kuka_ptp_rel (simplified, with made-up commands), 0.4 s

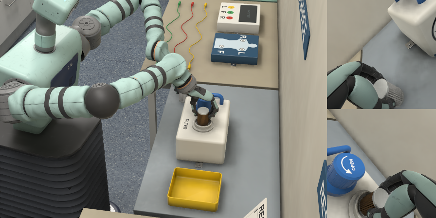R joints 117 33 -88 85 -130 77 -130, 597 57 150, 0 0 -100, 97 23 0, 31, tips 13 17 104, 18 61 105, 3 60 105. L joints 89 93 -91 138 69 -84 127, 454 307 43, 0 0 -100, -92 -38 0, 32, tips 12 -18 104, 18 -62 105, 4 -63 105. Torso joints 160. Base. Camera 896 -1145 1091, -27 75 -60, 95 33 -2

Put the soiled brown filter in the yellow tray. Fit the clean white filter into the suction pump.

R: PTP_REL {A1 2.90, A2 4.84, A3 2.43, A4 0.57, A5 4.15, A6 2.59, A7 -6.72}
R: GRIP(16.1)
L: PTP_REL {A1 3.09, A2 1.70, A3 1.43, A4 0.89, A5 5.08, A6 -1.55, A7 -1.78}
L: GRIP(16.6)
L: SET_thumb({thumb_x 0.5, thumb_y -1.4, thumb_z 0.4})
L: SET_index({index_x -0.7, index_y 2.6, index_z -0.2})
L: SET_middle({middle_x 0.0, middle_y 1.2, middle_z 0.3})
